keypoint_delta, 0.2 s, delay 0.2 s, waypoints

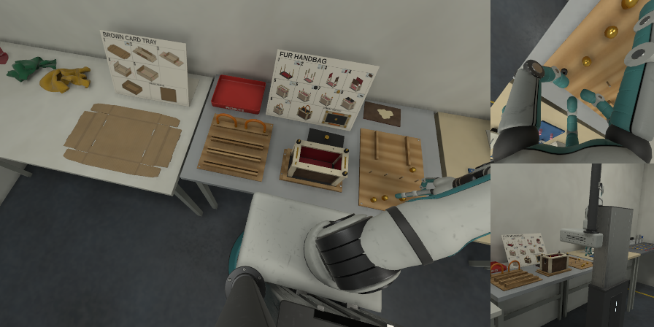R 697 848 215, -1 100 0, 35 0 94, 28, tips 0 -22 132, 113 -36 129, 13 18 133, -13 18 132, -113 -36 129. Base. Camera 938, 0 92 39, 100 0 0

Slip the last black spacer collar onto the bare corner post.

R522545489507500504502499496t500501500i500500500m500500500r500501500l501500501
